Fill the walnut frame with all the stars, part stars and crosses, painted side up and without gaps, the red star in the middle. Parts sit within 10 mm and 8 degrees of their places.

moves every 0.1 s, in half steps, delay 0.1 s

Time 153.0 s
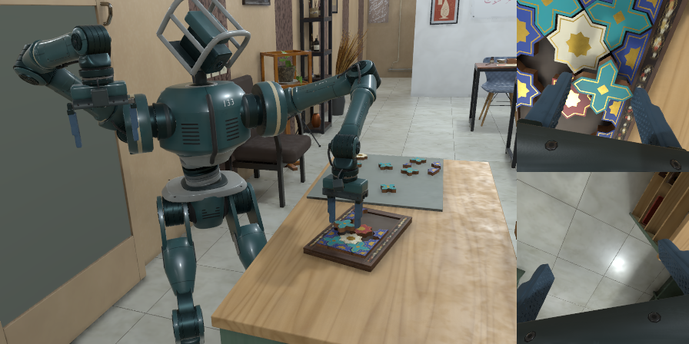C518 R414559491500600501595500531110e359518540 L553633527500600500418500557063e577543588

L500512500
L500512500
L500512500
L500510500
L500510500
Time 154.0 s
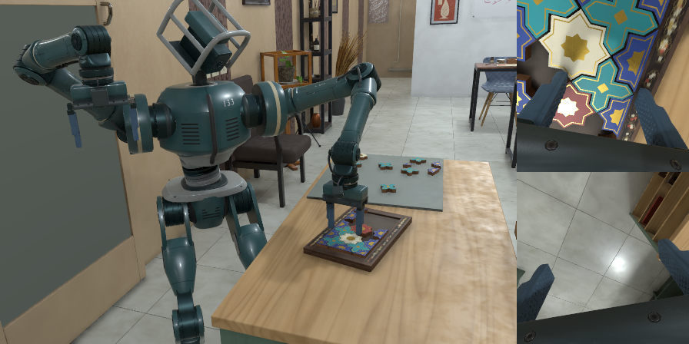C518 R414559491500600501595500531110e359518540 L554638527500600500418500557073e577544587

L500498500
L501488502
L501478506
L508472528500498500500e504474533
L519472554500496500507e512476556
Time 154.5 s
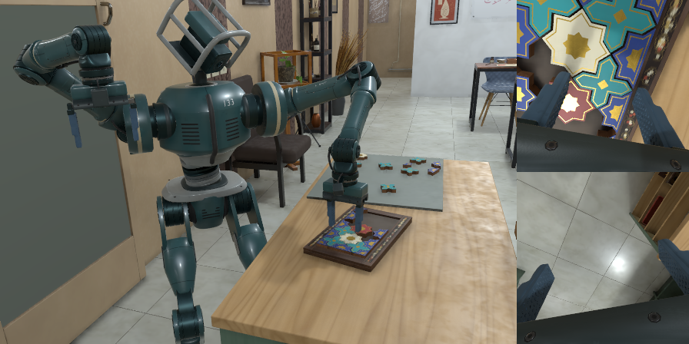C518 R414559491500600501595500531110e359518540 L554635527500600500418500557067e577543588

L530476578500494500500
L535482598502490499500
L537486604502488499500
L535490601500490500500
L527494585500492500500
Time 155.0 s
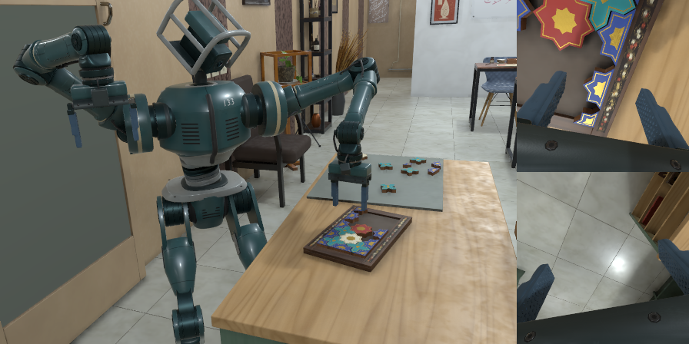C518 R414559491500600501595500531110e359518540 L561629549500600500414500551074e583544614

L519496564502492499500
L516498552e493646572
L516498549502496499500e477654557
L523498568502492499500e455644564
L526498587503490498500e441610572
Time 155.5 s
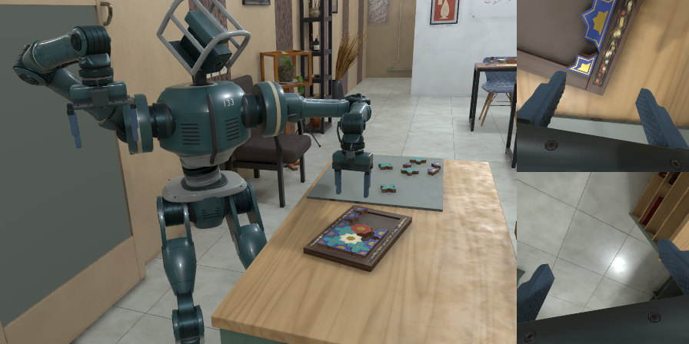C518 R414559491500600501595500531110e359518540 L566628567499600499412500547074e583580640

L530498604503488498500e432570585
L532498608503488498500e432530592
L531498610504488500500e430506596
L529498611504490500500e423502588
L529498611503490498500e414512575
